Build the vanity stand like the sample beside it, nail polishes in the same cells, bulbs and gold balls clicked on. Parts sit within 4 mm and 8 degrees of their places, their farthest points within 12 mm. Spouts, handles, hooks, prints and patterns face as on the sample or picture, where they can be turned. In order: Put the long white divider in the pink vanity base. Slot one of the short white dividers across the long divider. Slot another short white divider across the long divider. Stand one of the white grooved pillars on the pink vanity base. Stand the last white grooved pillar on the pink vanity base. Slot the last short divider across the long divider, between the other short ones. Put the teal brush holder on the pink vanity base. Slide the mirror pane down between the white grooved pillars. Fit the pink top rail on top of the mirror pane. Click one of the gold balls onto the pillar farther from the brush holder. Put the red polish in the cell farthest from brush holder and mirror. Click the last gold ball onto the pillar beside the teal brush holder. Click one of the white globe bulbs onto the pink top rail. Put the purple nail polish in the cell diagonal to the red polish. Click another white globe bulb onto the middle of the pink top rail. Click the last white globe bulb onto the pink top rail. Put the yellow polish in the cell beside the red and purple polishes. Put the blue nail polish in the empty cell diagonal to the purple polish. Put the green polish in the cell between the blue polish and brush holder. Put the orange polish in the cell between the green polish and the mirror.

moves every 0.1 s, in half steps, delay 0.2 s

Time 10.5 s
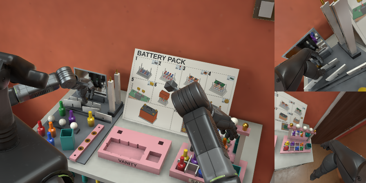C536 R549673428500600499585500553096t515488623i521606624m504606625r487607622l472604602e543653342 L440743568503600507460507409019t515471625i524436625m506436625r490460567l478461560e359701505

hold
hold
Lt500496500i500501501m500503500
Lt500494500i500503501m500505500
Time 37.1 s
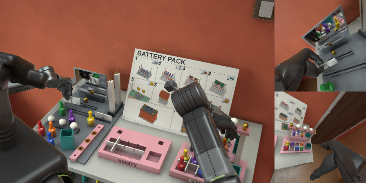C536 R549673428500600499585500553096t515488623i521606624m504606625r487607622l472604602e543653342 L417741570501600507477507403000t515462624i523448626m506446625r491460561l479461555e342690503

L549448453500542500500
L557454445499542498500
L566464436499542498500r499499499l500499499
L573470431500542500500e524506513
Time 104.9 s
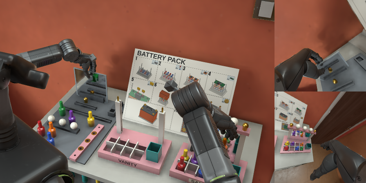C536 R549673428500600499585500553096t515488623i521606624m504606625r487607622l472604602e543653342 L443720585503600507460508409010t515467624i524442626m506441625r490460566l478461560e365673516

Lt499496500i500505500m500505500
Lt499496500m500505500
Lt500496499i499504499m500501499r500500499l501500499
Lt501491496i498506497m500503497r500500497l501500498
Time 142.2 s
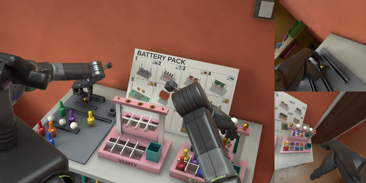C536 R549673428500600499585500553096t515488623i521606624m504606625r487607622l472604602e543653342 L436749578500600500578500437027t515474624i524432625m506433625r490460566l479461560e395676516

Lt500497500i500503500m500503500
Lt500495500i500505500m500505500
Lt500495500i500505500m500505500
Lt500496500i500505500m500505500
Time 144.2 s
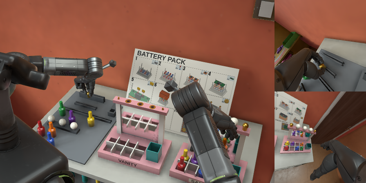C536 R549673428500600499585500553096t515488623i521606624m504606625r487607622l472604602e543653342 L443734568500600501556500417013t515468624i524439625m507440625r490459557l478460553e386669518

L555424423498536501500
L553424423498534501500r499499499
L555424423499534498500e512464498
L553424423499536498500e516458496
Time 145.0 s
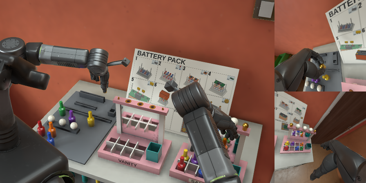C536 R549673428500600499585500553096t515488623i521606624m504606625r487607622l472604602e543653342 L465705538500600501508501400013t515468624i524439625m507440625r490458556l478459551e387654518

L543446437500540500500
L536462447499540498500e513482495
L527480458499538498500e503486497
L516506475500528500500
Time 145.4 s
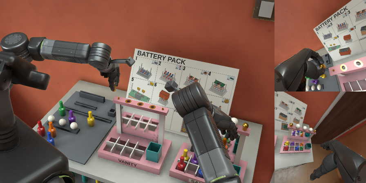C536 R549673428500600499585500553096t515488623i521606624m504606625r487607622l472604602e543653342 L474694525500600501484500401013t515468624i524439625m507440625r490458556l478459551e392649517

L508522487500518500500
L501524496
hold
Lt502486496i498507498m499506498r500499500
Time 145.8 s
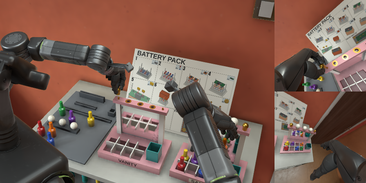C536 R549673428500600499585500553096t515488623i521606624m504606625r487607622l472604602e543653342 L479694519500600501464500407013t515468624i524439625m507440625r490458556l478459551e393648517

hold
hold
L499502498
L501506497
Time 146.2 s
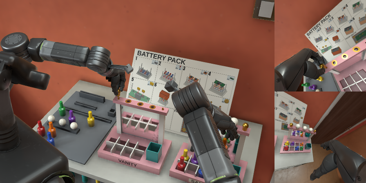C536 R549673428500600499585500553096t515488623i521606624m504606625r487607622l472604602e543653342 L479695519500600500463500407013t516468624i524439625m506440625r490457556l478459551e393649517

L501508497
L499508498
L497510499
L497510499
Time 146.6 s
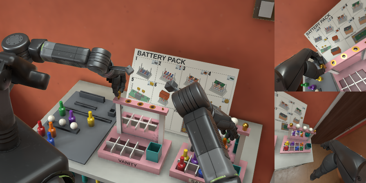C536 R549673428500600499585500553096t515488623i521606624m504606625r487607622l472604602e543653342 L479696519500600500463500407013t516468624i524439625m506440625r490457556l478459551e393649517

L496512499
L494510500
L494506500
hold
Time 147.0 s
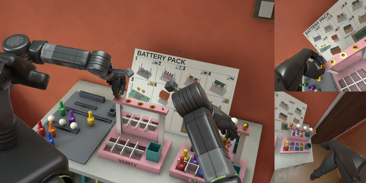C536 R549673428500600499585500553096t515488623i521606624m504606625r487607622l472604602e543653342 L479699519500600500463500407013t516468624i524439625m506440625r490457556l478459551e393651517

hold
L496510499t501477491i498513495m500510496r500500501l501500501
L496516499t503464482i497520492m499517492
L495524498t504461479i496522490m499518490
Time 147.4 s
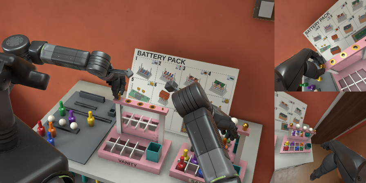C536 R549673428500600499585500553096t515488623i521606624m504606625r487607622l472604602e543653342 L479699519500600501463501407013t516467624i524439625m506440625r490457556l478459551e393651517

L493530498498500501500t504461479m500518490r500500499
L493534498t505462480i497523490l500500499
L491536499t507462480i502523491
L491538499
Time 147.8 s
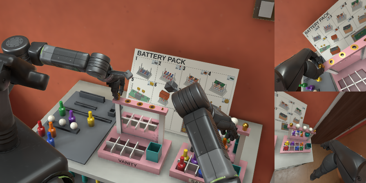C536 R549673427500600500585500553096t515488623i521606624m504606625r487607622l472604602e543653342 L479700518502600501463502407010t513465623i517438625m501442624r490457557l479459552e393652517

hold
Li493519492
hold
hold
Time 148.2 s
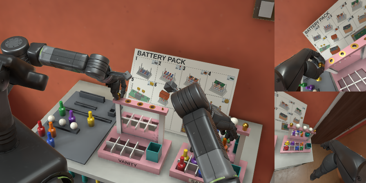C536 R549673427500600500585500553096t515488623i521606624m504606625r487607622l472604602e543653342 L478701518502600501463502407005t516462622i529444624m503441623r490457556l478459551e392653517

hold
L496522506
L496510508t506468482
L498500507
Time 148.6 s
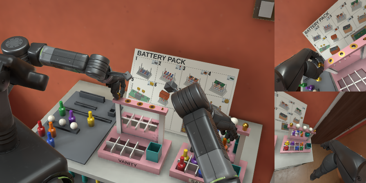C536 R549673427500600500585500553096t515488623i521606624m504606625r487607622l472604602e543653342 L479701518502600502463502407006t514461621i524440625m501439624r490457556l478459551e392653517

L498494505
L497494503i496522490m504521490
L497494503
hold
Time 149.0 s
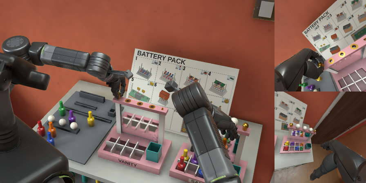C536 R549673428500600499585500553096t515488623i521606624m504606625r487607622l472604602e543653343 L479701518500600500463500407007t515461622i524439626m501439624r490457556l478459551e392652517

hold
L497498499
hold
L497498499500500500500
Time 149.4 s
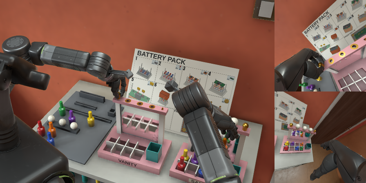C536 R549673428500600500585500553096t515488623i521606624m504606625r487607622l472604602e543653342 L479700519500600500463500407006t515461622i525440625m500440624r490457556l478459551e393652517

hold
Lt504469484i495519492m505519491l500500501
Lt502483493i497510496m505512495r500501502l501501502
Lt500504501i498498499m503499499r500502507l501502505
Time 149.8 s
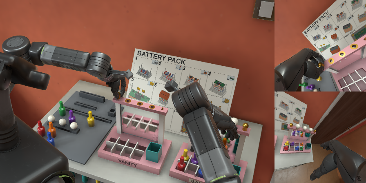C536 R549673428500600499585500553096t515488623i521606624m504606625r487607622l472604602e543653342 L479701518500600500463500407006t516461622i525440626m501440624r490457556l478459551e393652517

Lt497514502i499493499m501492500r500502505l501502507
Lt497516502i498492499m501491500r500501503l500501506
Lt498513502i498492500m502491501r500500502
Lt500505501i498496500m503494501r500500502
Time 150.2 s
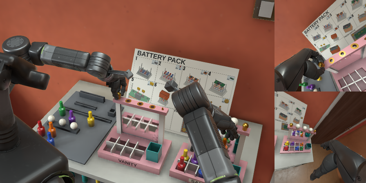C536 R549673428500600499585500553096t515488623i521606624m504606625r487607622l472604602e543653342 L479701518500600500463500407019t516469623i525434625m504435624r490460562l479461557e393652517

Lt500501500i499500500m501500500r500500502
L496490501t500499500r500500502l501500501
L496470501t500499500r500500502
L486460503t500497500i501503500m500503500r500500502
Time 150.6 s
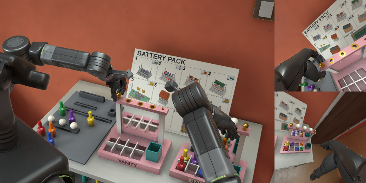C536 R549673428500600499585500553096t515488623i521606624m504606625r487607622l472604602e543653342 L479700518500600500463500407033t515477624i523429625m507428625r490460564l478461559e393652517

L467466502500506500500t501494499i500502500m500503499r500500501l500500499
L439488503500512500500t500499500i500500501m500501500l500500499
L412514504500514500500t500496499i500501500m500502499
L397536503500514500500t501489497i500506498m500506498r500500498l500500498
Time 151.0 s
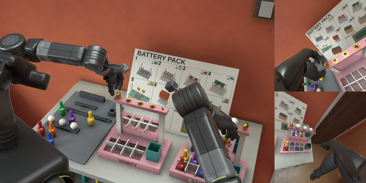C536 R550673428500600500585500553096t515488623i521606624m504606625r487607622l472604602e543653342 L475694519500600500461500408026t515473624i524431625m506432625r490460566l479461559e390650517

L391546503500512500500t500501501i500501500m500500501r500500501l500500501e381526490
L391550503500510500500m500498501r500500501
L393550503500510500500t499507502
L393550503500510500500m500499500
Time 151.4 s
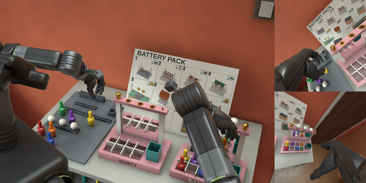C536 R549673428500600499585500553096t515488623i521606624m504606625r487607622l472604602e543653342 L454702520500600500453500412021t516469624i524434625m506434625r490460566l478461559e368654517

L394548502500508500500
L393548503498508501500
L390546502498510501500
L390542502500510500500
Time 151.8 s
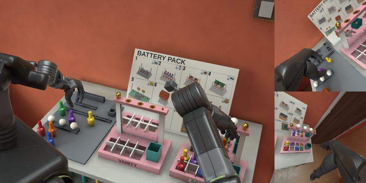C536 R549673428500600499585500553096t515488623i521606624m504606625r487607622l472604602e543653342 L433712521500600500447501415027t515474625i524432626m506432625r490460566l478461560e343661509

L391540503500510500500
L391538503500512500500
L395538504500514500500e420504391
L411538502500514500500
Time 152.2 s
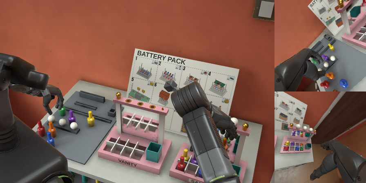C536 R549673428500600500585500553096t515488623i521606624m504606625r487607622l472604602e543653342 L411721521500600500441500419027t515474625i524432626m506432625r490460566l478461560e321664491

L443542501500510500500
L475536501
L494522502
hold
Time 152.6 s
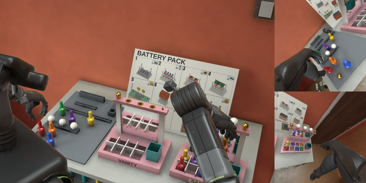C536 R549672428500600500585500553096t515488623i521606624m504606625r487607622l472604602e543653343 L395729522501600500434501424027t515474625i523432626m506432625r490460566l478461560e308664473

hold
hold
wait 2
L504498501
hold
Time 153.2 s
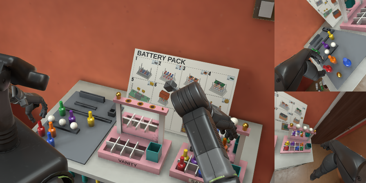C536 R549673428500600499585500553096t515488623i521606624m504606625r487607622l472604602e543653343 L395731522501600500435500424027t515474625i523432626m506432625r490460566l478461560e308663473

L504500501
hold
hold
hold
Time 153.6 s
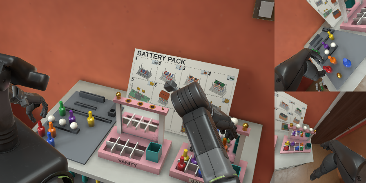C536 R549673428500600499585500553096t515488623i521606624m504606625r487607622l472604602e543653343 L396731522501600500434500424027t515474625i524432626m506432625r490460566l478461560e309663474

L500514500
L500532500
L500544500
L502542499
L502526499
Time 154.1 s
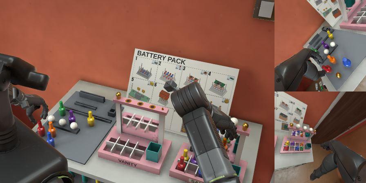C536 R549673428500600500585500553096t515488623i521606624m504606625r487607622l472604602e543653343 L395734522501600500435500424027t515474625i524432626m506432625r490460566l478461560e309663475

hold
hold
Lt500495500i500504500m500502500
Lt500493500i500506500m500505500
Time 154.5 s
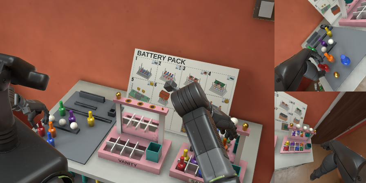C536 R549673428500600499585500553096t515488623i521606624m504606625r487607622l472604602e543653343 L395740522501600500435500424027t515474625i524432626m506432625r490460566l478461560e310664477

Li500506500
Lt500494500i500506500m500505500
Lt500495500i500506500m500505500
Lt500494499i500506499m500505500
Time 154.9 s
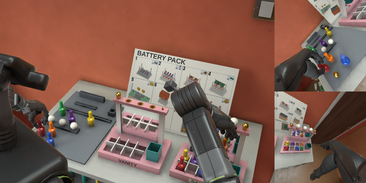C536 R549673428500600499585500553096t515488623i521606624m504606625r487607622l472604602e543653343 L395740522501600500435500424016t515468625i524437626m506436625r490460566l478461560e310664477

Li500507499m500505500
Li500502499m500501499
Lt501491497i499504498m500502498r500500498l500500498
Lt501486495i498505498m500504497r500500497l501500497
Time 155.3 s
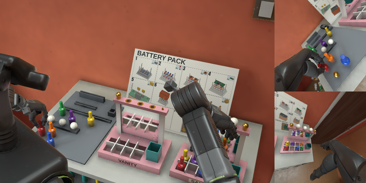C536 R549673428500600499585500553096t515488623i521606624m504606625r487607622l472604602e543653343 L396740522501600500435500424008t515465625i524443626m506441626r490460566l478461560e310664477

L500496500t501486495i498507498m499506498r500500497
L502478499r500500497l501499497
L504456499r500500497
L509426497500502500500m500506497r500500497l500500498
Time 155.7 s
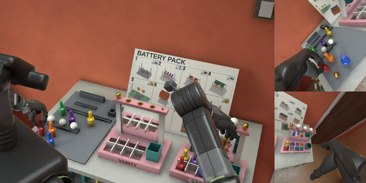C536 R549673428500600499585500553096t515488623i521606624m504606625r487607622l472604602e543653343 L395739522500600500435500424006t515463624i524442626m506440625r490460563l479461557e310664477

L519406493500504500500r500500497l500500498e497502491
L545404484500506500500e507508514
L568420477500506500500r500499497l500499498
L589454470499506503500
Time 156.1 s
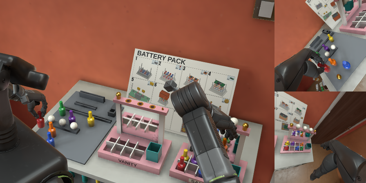C536 R549673428500600499585500553096t515488623i521606624m504606625r487607622l472604602e543653343 L397727521501600500434500425006t515463624i524443626m506441625r490460560l479460554e309663474

L603476467498508501500
L610496462500508500500t501488496r499499498l500499498
L609508460500506500500
L607516461500504500500
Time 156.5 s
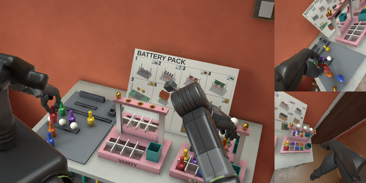C536 R549673428500600499585500553096t515488623i521606624m504606625r487607622l472604602e543653342 L416716515500600500430500429006t515463624i524443626m506441625r490459557l478459552e318663488

L605518462500504500500r500498499e622500583
L607518461502506499500e628500573
L605516462502506499500
L606514459499506498500
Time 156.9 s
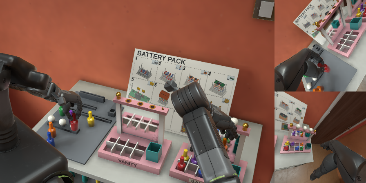C536 R549673428500600499585500553096t515488623i521606624m504606625r487607622l472604602e543653342 L438719507500600500427499431006t515463624i524443626m506441625r490457556l478458551e340664507

L605512460499508498500
L597512463500508500500e619506523
L583518470500508500500
L555526480
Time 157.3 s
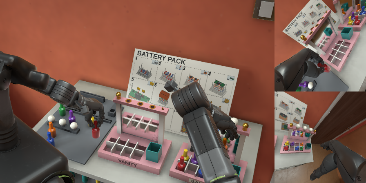C536 R549673428500600499585500553096t515488623i521606624m504606625r487607622l472604602e543653342 L459722499500600500424500435006t515463624i524443626m506441625r490457556l478458551e366665517

L524534489499504498500
L503524497
hold
hold
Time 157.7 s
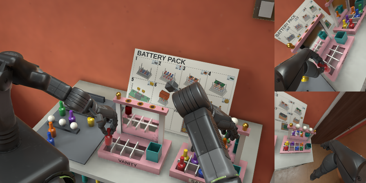C536 R549673428500600499585500553096t515488623i521606624m504606625r487607622l472604602e543653343 L469728496500600499422499438006t515463624i524443626m506441625r490457556l478458551e380668519

hold
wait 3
L496498499
hold
hold
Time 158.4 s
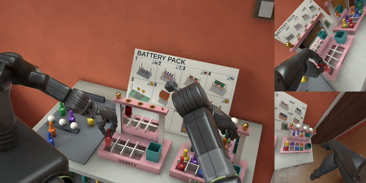C536 R549673428500600499585500553096t515488623i521606624m504606625r487607622l472604602e543653343 L469729496500600500422500438006t515463624i524443626m506441625r490457556l478458551e380669519

hold
L494512496499500496500
L494526494497500492500
L492540495
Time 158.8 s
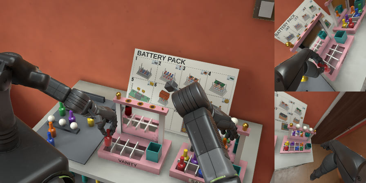C536 R549673428500600499585500553096t515488623i521606624m504606625r487607622l472604602e543653343 L469729496500600500422500438006t515463624i524443626m506441625r490457556l478458551e380669519

L495542498t501491497i499506497m500504498
L497536499t500497499i500502499m500501499
L499526498t500501500i500499500m500499500
L499512498t500501500i500498500m500499500
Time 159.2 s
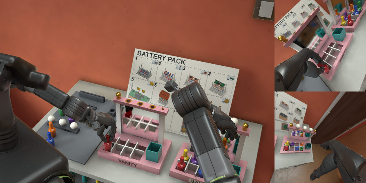C536 R549673428500600499585500553096t515488623i521606624m504606625r487607622l472604602e543653343 L468737495503600498422501438006t515463624i524443625m506441625r490457556l478458551e378674518

Lt500501500i500498500m500498500
L498498501t500502500i500498500m500498500
Lt500506500i499493500m500494500r500501501l500501501e502492499
Lr500501502
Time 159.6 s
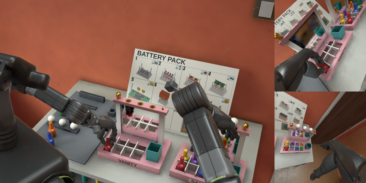C536 R549673428500600499585500553096t515488623i521606624m504606625r487607622l472604602e543653343 L468740495503600498422502438010t515465624i524441625m506439625r490457556l478458551e378676518

Li500496500r500502506l501502505
Lm500501500r500501504l501501504
Lr500503504
Lt500501500r500501505l500500502
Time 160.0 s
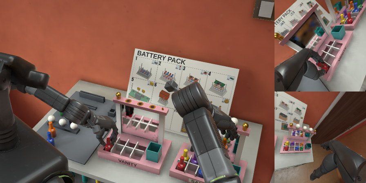C536 R549673428500600499585500553096t515488623i521606624m504606625r487607622l472604602e543653342 L468740495503600498422502438022t515471624i523434625m506433625r490458558l478460553e379675518

L497494499
L499488498r500499503l500500502
L500474500
L498460501t500503500i500498500m500497500r500500501l500500502
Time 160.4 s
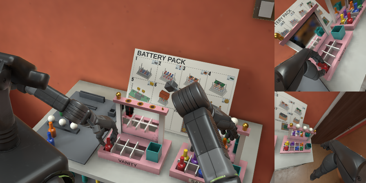C536 R549673428500600499585500553096t515488623i521606624m504606625r487607622l472604602e543653342 L468739495503600498422502438022t515472624i524434626m506435625r490460565l478460557e379675518

L486452503500508500500
L474452503500516500500
L446470509500526500500l501500501
L421488516501532502500
